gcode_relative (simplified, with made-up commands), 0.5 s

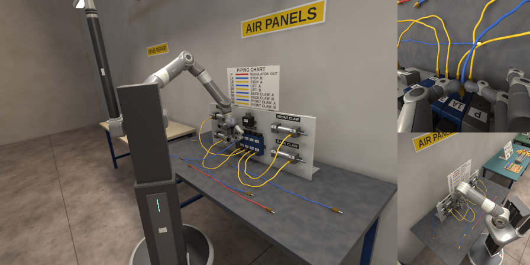R 170 -553 151, -37 -19 -91, 78 46 -42, 5, tips 0 -17 158, 30 100 175, 0 11 160, -30 94 176. Base. Camera -1201 -196 701, 95 -7 -31, -10 -99 -10

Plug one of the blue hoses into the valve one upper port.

G91 G1 X-2.3 Y4.4 Z0.2 A0.0 B0.0 C0.0 S0.0
